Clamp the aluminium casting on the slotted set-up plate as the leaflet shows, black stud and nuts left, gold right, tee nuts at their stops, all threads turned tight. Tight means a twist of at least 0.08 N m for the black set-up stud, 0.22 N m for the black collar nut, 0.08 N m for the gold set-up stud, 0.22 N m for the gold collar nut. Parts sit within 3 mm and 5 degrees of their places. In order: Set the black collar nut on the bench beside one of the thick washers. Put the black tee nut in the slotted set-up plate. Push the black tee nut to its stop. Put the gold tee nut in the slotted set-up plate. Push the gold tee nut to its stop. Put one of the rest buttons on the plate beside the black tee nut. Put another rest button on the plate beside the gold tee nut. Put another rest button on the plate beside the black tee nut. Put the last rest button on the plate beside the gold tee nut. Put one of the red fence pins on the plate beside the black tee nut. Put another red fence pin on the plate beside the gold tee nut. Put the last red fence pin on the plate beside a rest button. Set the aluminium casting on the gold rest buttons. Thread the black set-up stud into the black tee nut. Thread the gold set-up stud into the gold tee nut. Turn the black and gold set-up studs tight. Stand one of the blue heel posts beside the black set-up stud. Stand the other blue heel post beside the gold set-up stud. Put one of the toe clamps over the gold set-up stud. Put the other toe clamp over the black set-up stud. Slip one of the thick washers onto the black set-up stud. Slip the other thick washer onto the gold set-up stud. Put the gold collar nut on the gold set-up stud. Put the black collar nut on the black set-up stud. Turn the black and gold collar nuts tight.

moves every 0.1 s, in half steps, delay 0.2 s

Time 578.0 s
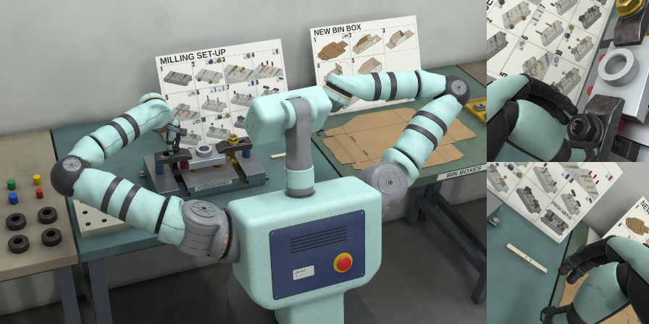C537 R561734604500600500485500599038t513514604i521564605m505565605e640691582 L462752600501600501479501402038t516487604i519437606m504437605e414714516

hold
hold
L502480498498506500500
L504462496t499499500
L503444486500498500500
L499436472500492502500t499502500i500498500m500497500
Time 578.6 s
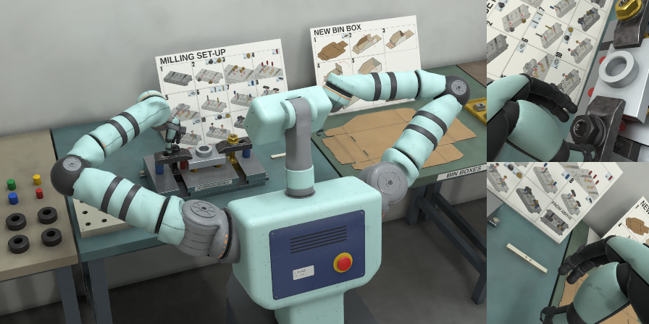C537 R561734604500600500485500599038t513514604i520564605m505565605e640691582 L462749600501600500476500403038t513487605i520435606m505436605e414714516

L496444452500486502500t500508500i500492500m500492500
L495456434500478500500t500511500i500490500m500489500
L495462416500472498500
L494462404500470500500
L494462402498470500500
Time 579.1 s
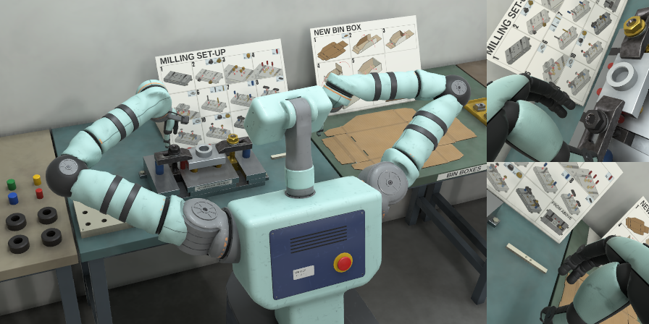C537 R561734604500600500485500599038t513514604i520564605m505565605e640691582 L461736588500600500490500401054t513494605i520427606m505427605e415708508

L494466406498470500500
L495474428498476500500
L496482454498484500500i500499500
L497490476498492500500
L500494488
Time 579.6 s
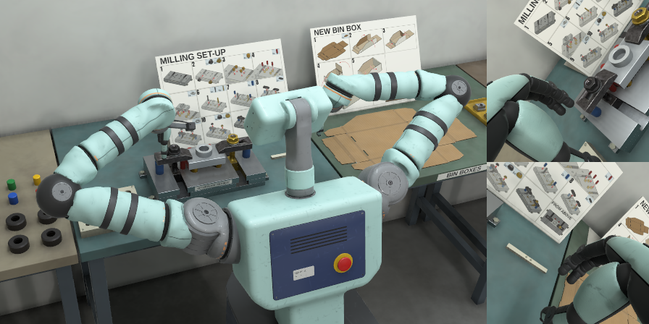C537 R561733603500600500485500599038t513514604i520564605m505565605e640691583 L459728565500600501515501401060t513497605i520425606m505424605e415705489

hold
hold
hold
hold
hold
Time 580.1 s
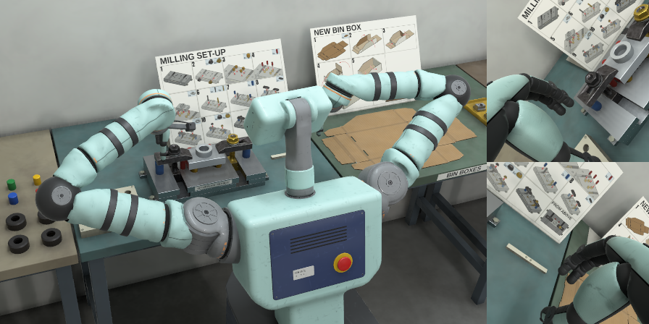C537 R561734604500600500485500599038t513514604i520564605m505565605e640691583 L459727563500600500517500401060t513497605i520424606m505424605e416705486

hold
hold
hold
hold
hold
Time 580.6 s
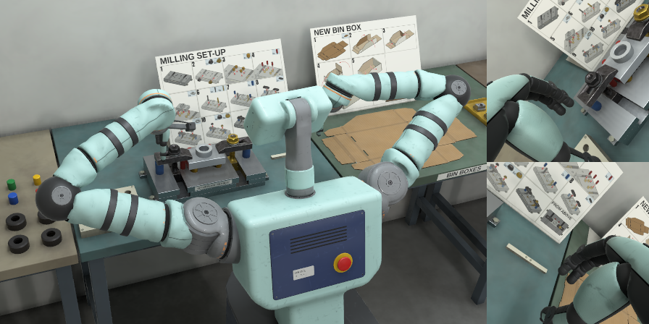C537 R561734604500600500485500599038t513514604i521564605m505565605e640691583 L459727563500600500517500401060t513497605i520424606m505424605e416705486

done
